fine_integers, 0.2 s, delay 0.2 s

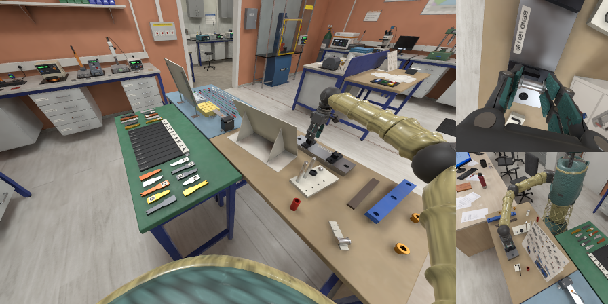R 993 -208 101, -1 0 -100, -79 62 1, 42. Base. Camera 131 27 612, 72 24 -66, 32 -95 0
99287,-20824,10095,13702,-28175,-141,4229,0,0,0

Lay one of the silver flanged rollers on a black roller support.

99854,-20652,9846,13857,-28182,5,3243,-23,0,1
